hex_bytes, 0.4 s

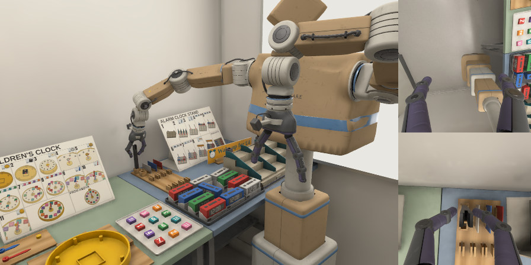R -345 522 1405, -24 94 25, 71 0 70, 29, tips 0 -23 146, 0 23 146. L 184 297 675, 0 100 0, -60 0 80, 126, tips 0 75 146, 0 -74 147. Base. Camera 636, -1 29 96, 100 3 0

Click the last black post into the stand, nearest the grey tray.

800800800800800800E228008548008007C2800800800800800800800000800800800800800800800800800
